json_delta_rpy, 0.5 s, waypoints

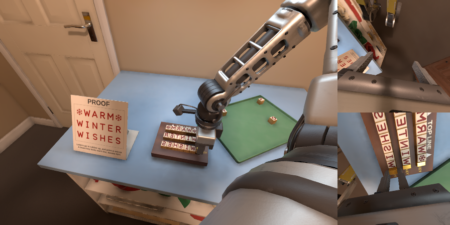R 269 -307 53, 0 0 -100, 66 -75 0, 21. L 283 189 277, 0 0 -100, 0 100 0, 110. Base. Head -37 43. Camera 106 -50 475, 58 -44 -68, -61 -79 0

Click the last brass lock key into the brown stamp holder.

{"right": {"position": {"x": -0.2, "y": -0.2, "z": -12.3}, "rotation": {"roll": 0.1, "pitch": 0.0, "yaw": 0.0}, "grip": 0.11}}
